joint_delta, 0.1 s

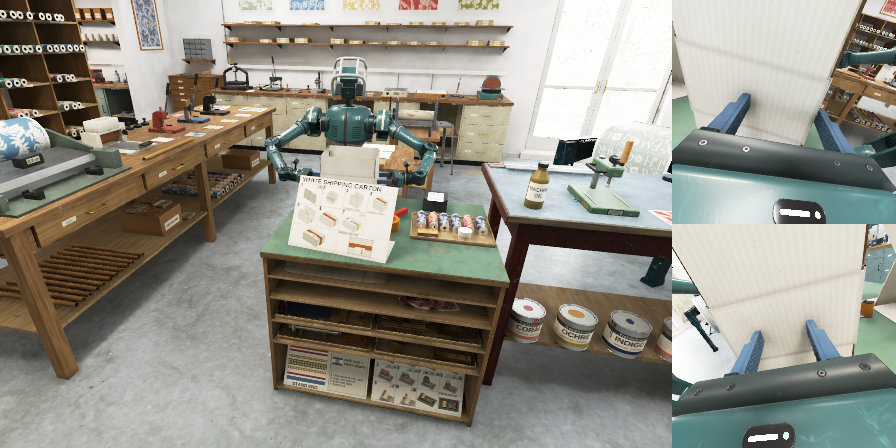R joints 66 37 -84 70 -5 56 -105, 544 -46 151, 2 100 0, 100 -2 -4, 60. L joints 48 60 -60 77 -13 67 -101, 509 237 156, 18 -98 -1, -98 -18 2, 89. Torso joints 375. Base. Camera 2348 365 786, -88 -17 -44, -19 98 1

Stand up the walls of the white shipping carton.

R497496488485511514465540 L488487504477500524470521 B500500500
